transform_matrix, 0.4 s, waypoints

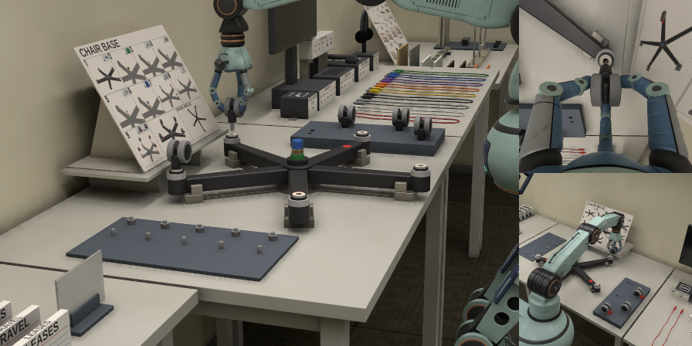R 684 52 141, -1 2 -100, 87 -49 -2, 37, tips 0 -27 145, 24 14 145, -21 12 144. Base. Camera -111 2016 582, 34 -90 -28, -94 -34 -2
matrix: 0.491 0.871 -0.006 0.684 0.871 -0.491 0.023 0.052 0.017 -0.017 -1.000 0.141; gripper: 0.037; thumb: 0.000 -0.027 0.145; index: 0.024 0.014 0.145; middle: -0.021 0.012 0.144
base: 0.000 0.000 0.000

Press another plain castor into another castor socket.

matrix: 0.493 0.870 -0.006 0.685 0.870 -0.493 0.027 0.058 0.020 -0.018 -1.000 0.133; gripper: 0.023; thumb: 0.000 0.002 0.130; index: -0.010 -0.011 0.119; middle: 0.009 -0.005 0.125
